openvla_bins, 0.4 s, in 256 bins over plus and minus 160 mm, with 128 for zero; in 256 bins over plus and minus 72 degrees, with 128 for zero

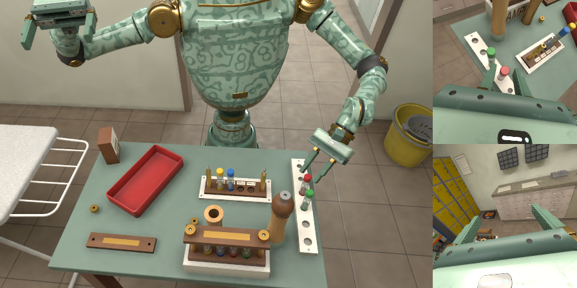R -318 -211 599, 15 81 -56, -99 14 -7, 110. L 265 85 845, -53 82 24, -63 -57 53, 36. Base. Camera 808, -3 -66 -75

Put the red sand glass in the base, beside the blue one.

128 128 128 128 128 128 255 124 136 132 128 128 128 84 128 128 128
